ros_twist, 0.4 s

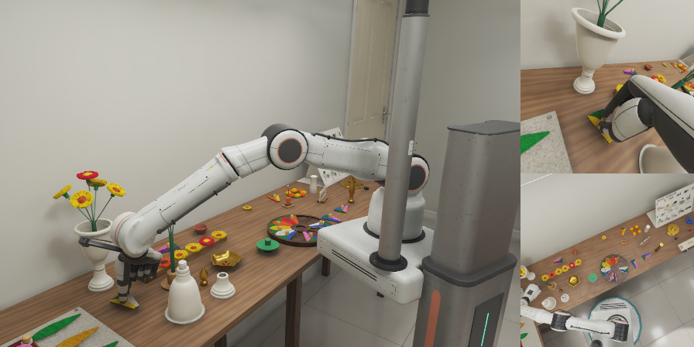R 392 697 38, 10 19 -98, 88 -47 0, 2, tips 21 47 177, 23 78 179, 9 62 91, -14 59 81, -31 59 73. Base. Camera -628 860 681, 82 -49 -29, -51 -86 1

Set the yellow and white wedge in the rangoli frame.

twist: {linear: {x: -0.032, y: -0.016, z: 0.169}, angular: {x: 0.03, y: -0.05, z: 0.02}}
gripper: {position: 0.000}
thumb: {thumb_x: 0.001, thumb_y: -0.009, thumb_z: 0.001}
index: {index_x: -0.003, index_y: 0.011, index_z: 0.006}
middle: {middle_x: 0.000, middle_y: 0.002, middle_z: 0.005}
ring: {ring_x: 0.000, ring_y: 0.001, ring_z: 0.004}
little: {little_x: 0.001, little_y: -0.001, little_z: 0.003}
cmd_vel: {linear: {x: 0.000, y: 0.000}, angular: {z: 0.000}}
